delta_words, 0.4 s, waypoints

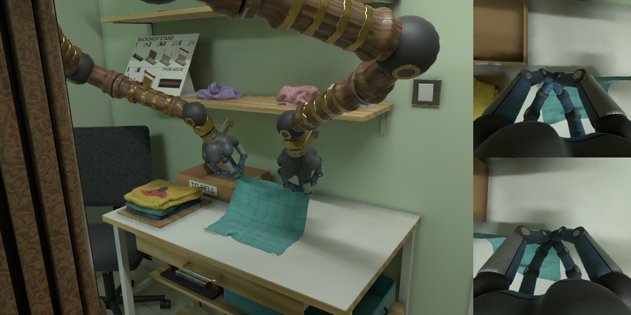R 198 458 1216, 21 83 52, 17 49 -86, 3, tips 0 -12 175, 9 -2 174, 0 11 174, -10 1 175. L -17 457 1385, 45 83 33, 87 -49 5, 0, tips 0 12 177, 10 3 176, 0 -7 174, -13 -2 177. Base. Camera 617, -1 28 96, 100 4 0

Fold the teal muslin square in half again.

R right 11 down 16 away 14 tipaway 4 tipright 3 close 3t500516490i476502482m500476483r525499481 L right 10 down 16 away 14 tipaway 4 tipright 4t500480486i473497480m500524482r531503478 B500500500
